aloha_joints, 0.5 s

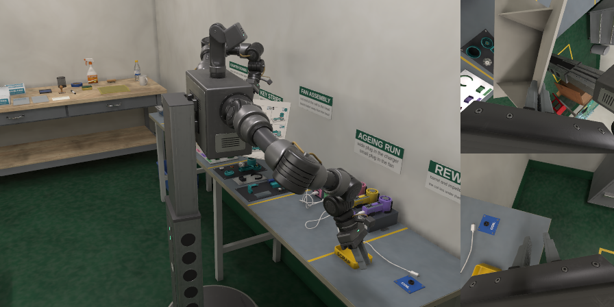R joints -23 86 -5 114 -57 -46 158, 343 -640 959, 26 -45 -85, -80 -59 7, 25. L joints 142 69 -137 116 -84 46 -88, 333 417 1197, -31 -39 -86, -54 -67 50, 3. Torso joints 871. Base. Camera -380 -1553 1782, 27 88 -38, 95 -30 -1
[2.473, 1.207, -2.395, 2.027, -1.459, 0.798, -1.530, 0.02, -0.410, 1.494, -0.096, 1.993, -0.991, -0.806, 2.761, 0.22, 0.871, 0.000, 0.000, 0.000]

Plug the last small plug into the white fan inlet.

[2.477, 1.208, -2.394, 2.030, -1.461, 0.803, -1.529, 0.00, 0.307, 1.110, -0.361, 1.686, -1.385, -0.911, 2.665, 0.22, 0.871, 0.000, 0.000, -0.001]
